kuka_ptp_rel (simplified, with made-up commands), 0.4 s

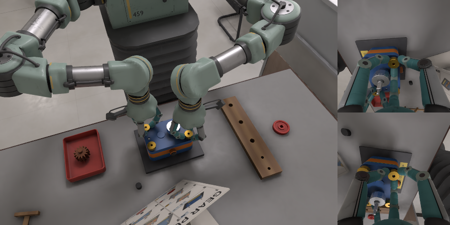R joints 94 33 -104 119 -122 94 81, 416 -125 93, 0 0 -100, -92 38 0, 22, tips 0 -19 145, 17 8 146, -16 10 145. L joints 90 12 -98 92 -121 98 77, 484 -5 92, 0 0 -100, 90 44 0, 22, tips 0 19 145, 16 -10 146, -17 -9 145. Torso joints 333. Base. Camera 864 -162 763, -57 15 -80, 31 95 -5

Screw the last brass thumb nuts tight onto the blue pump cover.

R: PTP_REL {A1 3.80, A2 -0.59, A3 -4.99, A4 0.09, A5 3.77, A6 -5.90, A7 -36.43}
R: GRIP(22.6)
R: SET_thumb({thumb_x 0.0, thumb_y -1.5, thumb_z 0.5})
R: SET_index({index_x 2.1, index_y 1.0, index_z 0.5})
R: SET_middle({middle_x -1.5, middle_y 1.0, middle_z 0.6})
L: PTP_REL {A1 -3.68, A2 0.14, A3 5.27, A4 -0.13, A5 -6.37, A6 6.66, A7 35.61}
L: GRIP(24.4)
L: SET_thumb({thumb_x 0.0, thumb_y 3.3, thumb_z 0.7})
L: SET_index({index_x 3.2, index_y -2.6, index_z 1.4})
L: SET_middle({middle_x -2.3, middle_y -1.1, middle_z 0.6})
